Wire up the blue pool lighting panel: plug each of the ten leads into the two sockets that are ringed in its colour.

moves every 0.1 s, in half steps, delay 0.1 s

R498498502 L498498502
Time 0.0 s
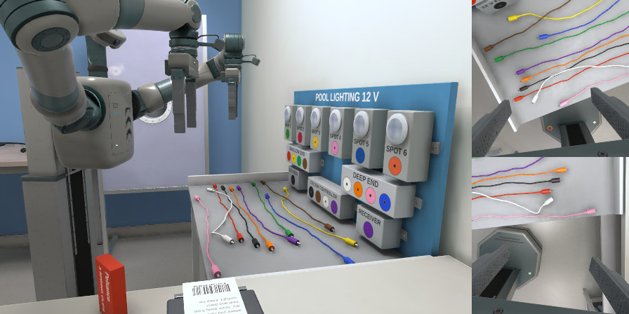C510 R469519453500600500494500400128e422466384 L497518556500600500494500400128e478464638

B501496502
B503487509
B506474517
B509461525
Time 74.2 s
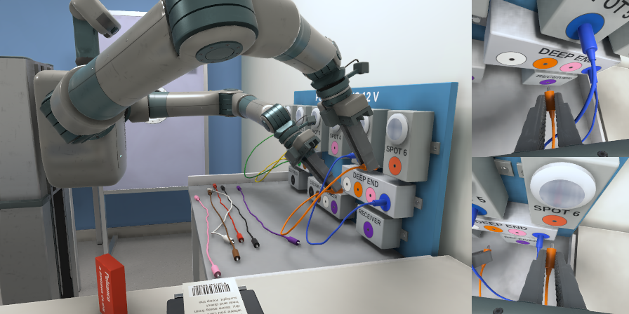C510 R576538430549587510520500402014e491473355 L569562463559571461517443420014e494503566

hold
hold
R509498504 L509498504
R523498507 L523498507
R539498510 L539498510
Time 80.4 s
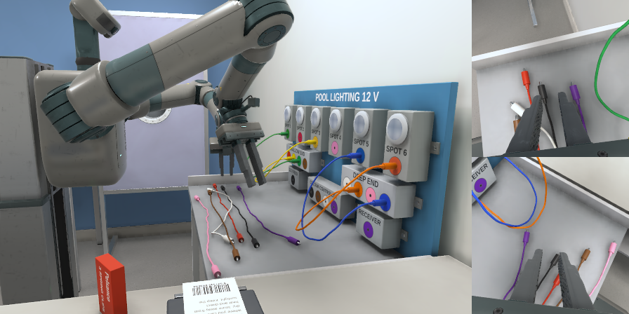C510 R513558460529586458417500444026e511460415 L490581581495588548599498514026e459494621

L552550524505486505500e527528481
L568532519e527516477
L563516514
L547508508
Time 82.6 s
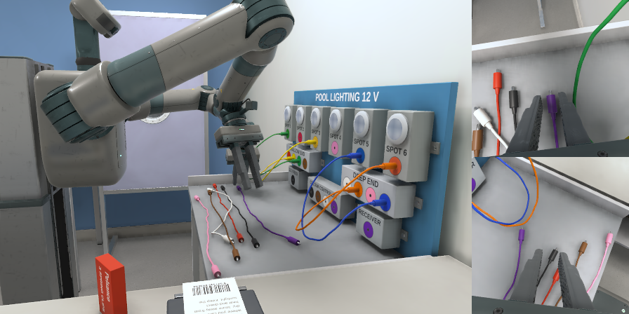C510 R512559460526587458415500448026e512460416 L503590585490586549598500520026e465500616

L498528498
L498522498
L498512498
hold
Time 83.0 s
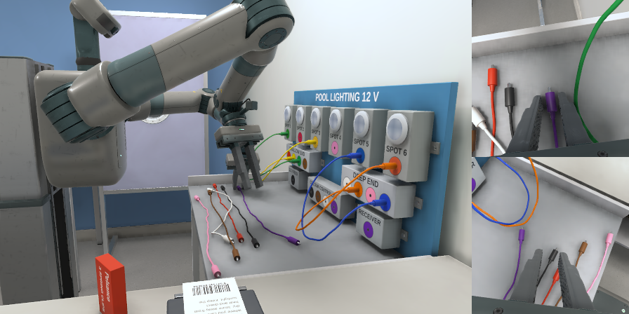C510 R512559460526587458415500448026e512460416 L503595585490586549598500520026e465502616

hold
L498504498498500500474
hold
hold
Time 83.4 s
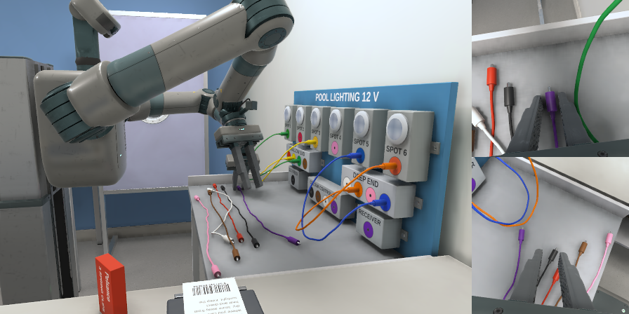C510 R512559460526587458415500448026e512460416 L503595585490586549598500520015e465502616

L498504500500500500500
L498502500
L498492498
L498478498
L499458496
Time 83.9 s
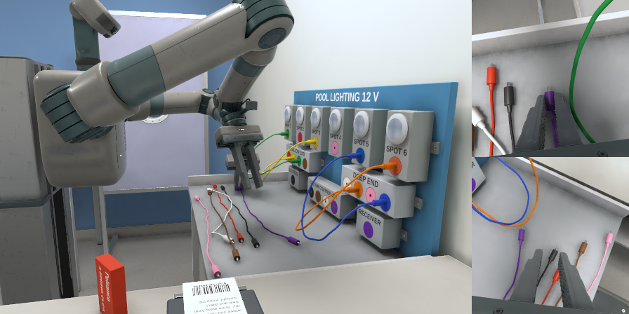C510 R512559460526587458415500448026e512461416 L503595585490586549598500520014e465502616

L499442494
L497442493
L499450496
L499466496
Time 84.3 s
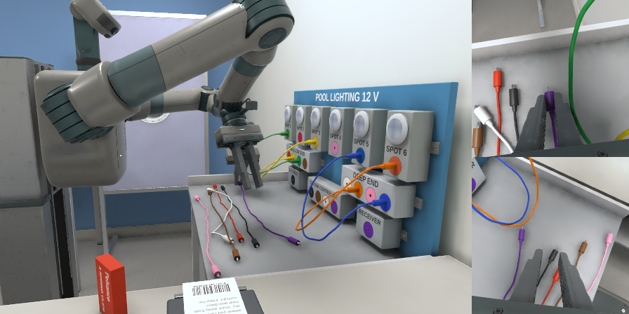C510 R512559460526587458415500448026e512460416 L503587584490587549598500520014e464497617

hold
hold
hold
hold
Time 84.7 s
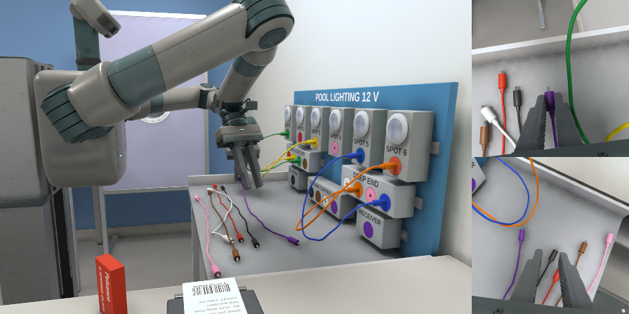C510 R512559460526587457415500448026e512460416 L503584584490587549598500520014e464496617

R508492500500502500500 L488494497
R522484503 L477488495
R548470506500504500500 L453478490e488484510
R570456509500506500500 L433468487e480480516
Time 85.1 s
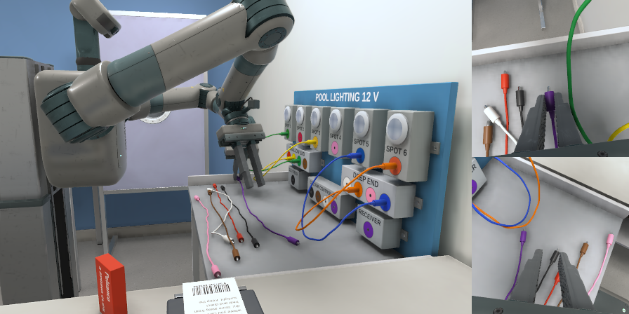C510 R515557460526587457414500448026e511460415 L500583583490587549598500520014e463495618

R588448511500508500500 L423464489500496500500e475478519
R594448510500508500500 L423462497500490500500e470482524
R584474510500508500500 L433468514500480502500e468484524
R568508509500508498500 L447476527500472502500e465492527
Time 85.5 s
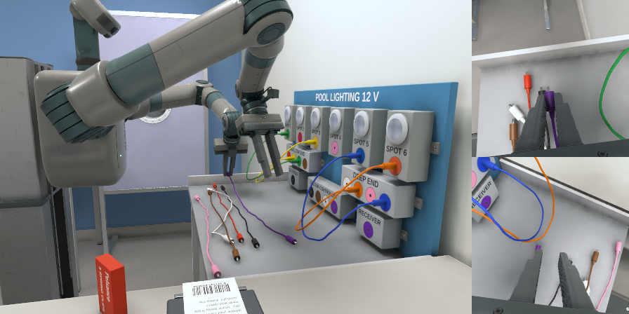C510 R529550463523587456412499453026e511459413 L488577583489587549597499523014e458492621

R544556505498508498500 L464484533500470502500
R524590501500508498500 L477488530500474500500
R510614500500508498500 L486492519
R502624498500508498500e531578527 L492494508502492500500
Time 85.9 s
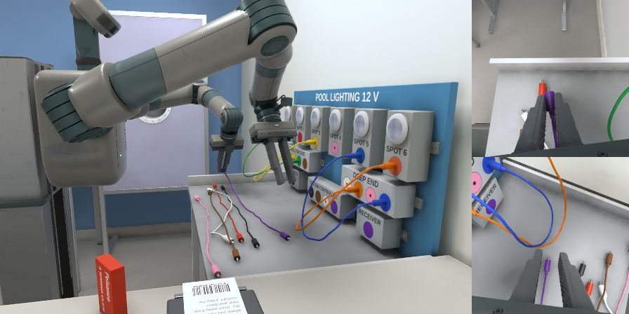C510 R535561463521587455410500457026e515467417 L484575588482587546593500537014e453491625

R498624498500506500500e528580531
R498618498500506500500e525576528 L498498500
R498596498500506500500
R498570498
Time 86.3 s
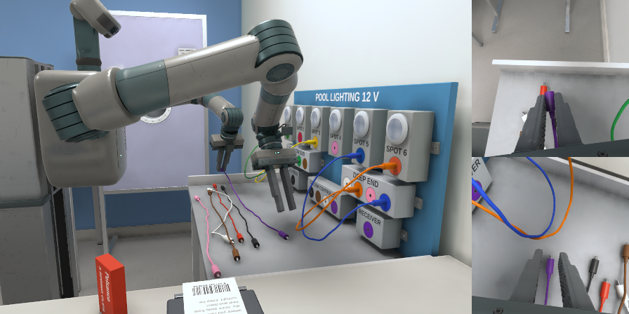C510 R536580463519586453408499461026e519479421 L484575588481586547592500538014e453491625

R498540500502502498500
hold
hold
hold
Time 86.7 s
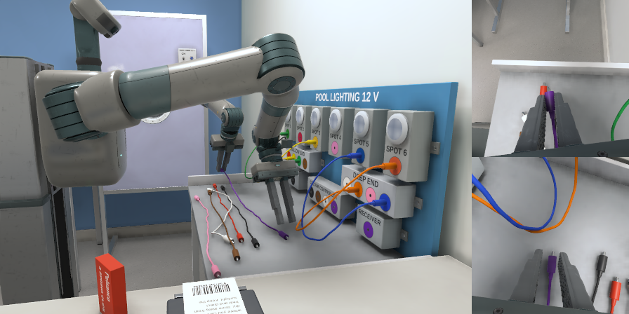C510 R536585463519587454408500461026e520482422 L484575588481586547592500538014e453491625

hold
hold
R496508499
R492518498500498500500
R490532500
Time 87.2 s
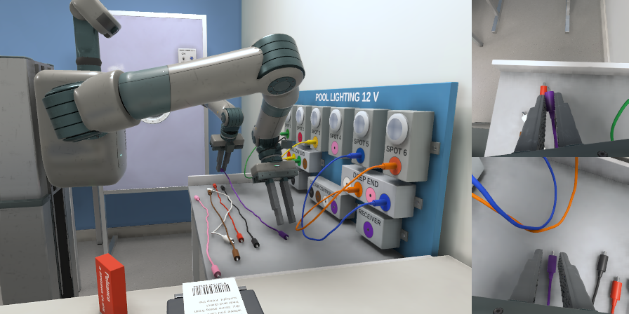C510 R535587464519587454408500461026e520483422 L484575588481586546592500538014e453491625

R488540499500496500500
R490540500
R492536498
R496526499
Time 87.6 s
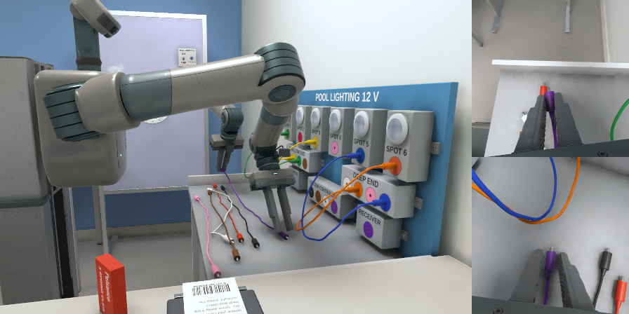C510 R534593464520586454408500460026e521487424 L484575588481586546592500538014e453491625

R496518499
R498510500
hold
hold
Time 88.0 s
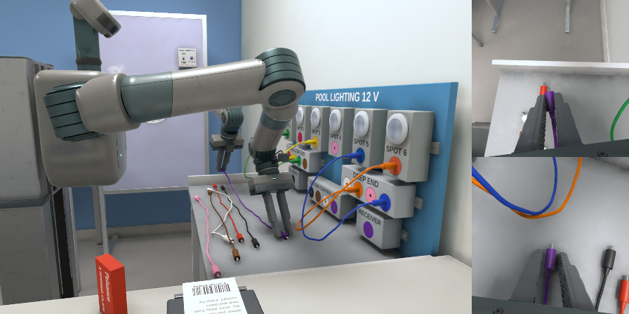C510 R534595464520586454408500460026e521489424 L483575588481586547592500538014e453491625

R498502498500500500474
hold
hold
hold
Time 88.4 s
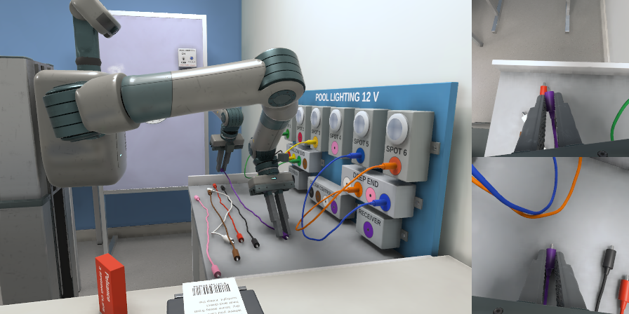C510 R534595464520586454408500460014e521489424 L483575588481586546592500538014e453491625

R498496498 L498496498
R498486500
R498468500
R498448502
R495442503
R495446503
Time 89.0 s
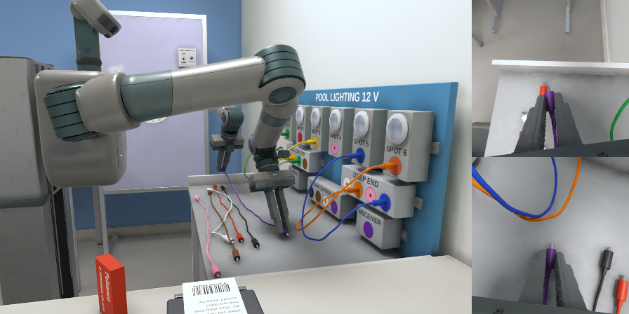C510 R534590464520587454409500460014e520485423 L484575588481586547592500538014e453491625

R498460502
R498476500
hold
hold
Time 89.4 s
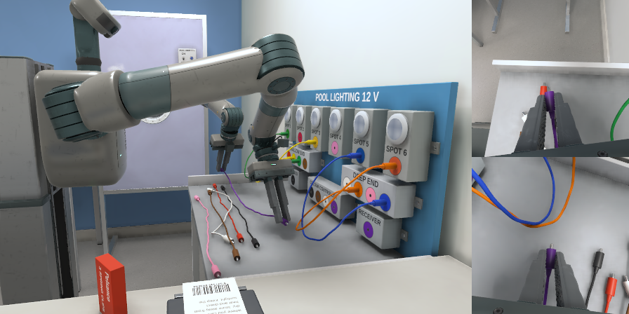C510 R533584465520586454408500460014e519482423 L484575588481586546592500538014e453491625

hold
hold
R498484498500496500500 L498498498500504500500
R498466498500492500500e493474494 L498496498500510498500
R498436498502484498500e485450482 L499496496498520498500
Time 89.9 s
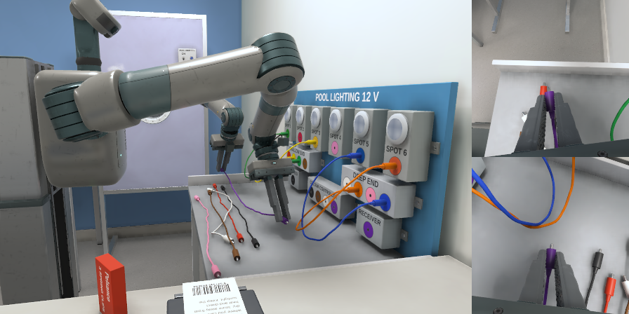C510 R533583465521586454409500459014e519480422 L484575588481586547593500537014e453491625

R498406498502476498500 L501494494498530498500
R499380496502470498500 L502492492498538498500
R499366496502466500500 L505490489498544498500
R501364494502464500500 L508486481498548498500
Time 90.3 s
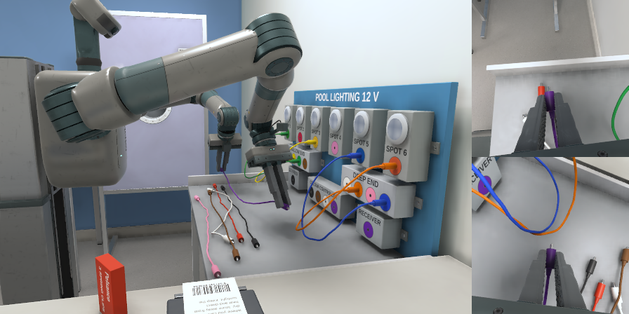C510 R534568465527587458415501447014e515468416 L484575588490587548598499522014e452491626

R504372491502464498500e459422442 L515478470498548498500
R509392488500464498500 L527464451500548498500
R512414482500462498500 L542450431498550498500e534460465
R517440477500462498500 L555440410498550498500e550452448
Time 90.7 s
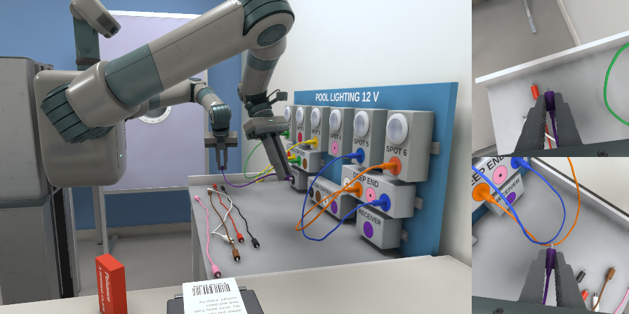C510 R535549464535587466427502431014e509457407 L487571583504587549600498495014e454487624

R521458472502462498500 L564434395498550498500e560450433
R523470470502462498500 L568434384498550498500e563452426
R523480470502462498500 L572438378499550496500e562454423
R525486471502460498500 L574442375499552496500
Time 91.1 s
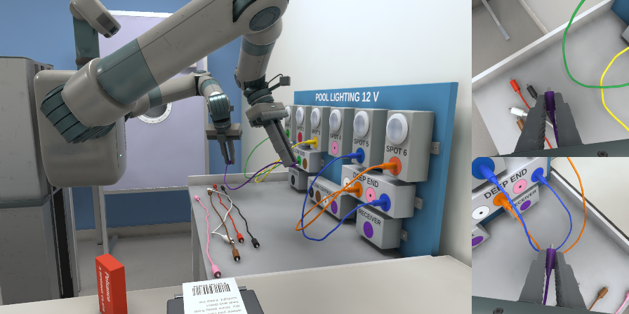C510 R538542459542587475444503417014e505455395 L497561567518588545595497468014e463479613

R525490471502460498500 L574446375499552496500
R525494471502460498500 L575446373498552498500
R523496470502462498500 L575450373497552497500
R525500471502462498500 L577452373497552497500e541474427
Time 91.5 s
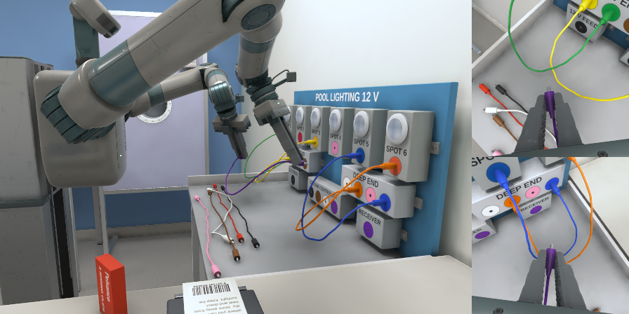C510 R542541455547587486463505407014e502459382 L510553547531587538582495443014e472474601

R525504471502462498500 L577458373497552495500
R525510471502460498500 L577468372499552496500
R525516471503460497500 L578480370499552496500
R525524471503460497500 L580496370497552495500
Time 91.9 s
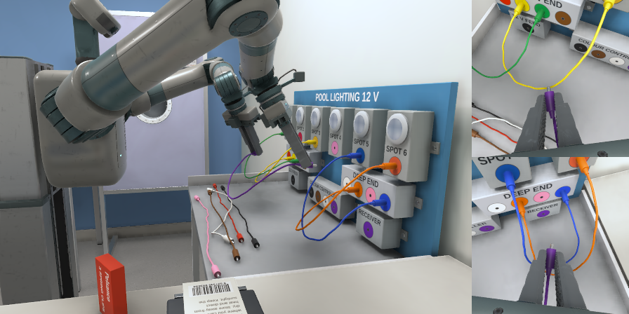C510 R547542450549587497484506402014e498465369 L522547527541587526562494422014e479471589

R525530471502462498500 L580508370497552495500
R525536471502462498500e473548437 L579520374497550495500
R526542475502464498500e477548446 L577530382497548495500
R532556483502468498500e488548461 L573550401497542497500
